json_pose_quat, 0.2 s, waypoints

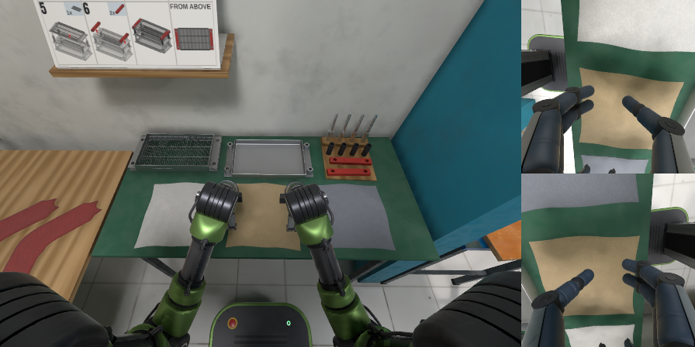R 407 -98 902, 0 0 -100, -100 2 0, 40, tips 0 -29 146, 12 28 146, -12 28 146. L 411 92 902, 0 0 -100, 100 -1 0, 39, tips 0 29 146, 12 -28 147, -12 -28 147. Base. Head 0 55. Camera 102 0 1573, 57 0 -82, 0 -100 0
{"right": {"position": [0.407, -0.098, 0.902], "rotation": [0.002, 0.701, -0.713, -0.001], "gripper": 0.040, "thumb": [0.000, -0.029, 0.146], "index": [0.012, 0.028, 0.146], "middle": [-0.012, 0.028, 0.146]}, "left": {"position": [0.411, 0.092, 0.902], "rotation": [0.001, -0.711, -0.703, 0.002], "gripper": 0.039, "thumb": [0.000, 0.029, 0.146], "index": [0.012, -0.028, 0.147], "middle": [-0.012, -0.028, 0.147]}, "base": [0.000, 0.000, 0.000], "head": [-0.001, 0.959]}

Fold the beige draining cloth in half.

{"right": {"position": [0.404, -0.098, 0.903], "rotation": [0.001, 0.701, -0.713, 0.000], "gripper": 0.039, "index": [0.012, 0.027, 0.146], "middle": [-0.012, 0.027, 0.146]}, "left": {"position": [0.409, 0.093, 0.903], "rotation": [0.000, -0.711, -0.703, 0.002], "thumb": [0.000, 0.028, 0.146]}, "base": [0.023, -0.005, -0.007]}
